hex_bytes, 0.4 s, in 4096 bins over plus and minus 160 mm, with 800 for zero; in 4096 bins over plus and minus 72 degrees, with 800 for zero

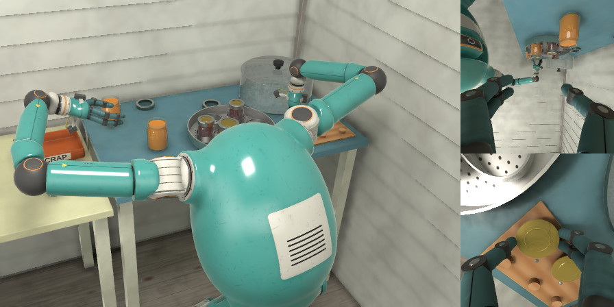R 290 1022 1775, -1 100 0, 22 0 98, 65, tips 0 -42 145, 12 41 146, -12 41 147. L -324 810 1432, 82 34 46, -49 0 87, 77, tips 0 48 145, 12 -46 146, -12 -47 146. Base. Camera 1058, 3 55 83, 100 -5 0

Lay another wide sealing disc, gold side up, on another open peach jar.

A476C35797F77FF55681E800800800800800800800800800800800800800800800621800800800800800800800800800800800800
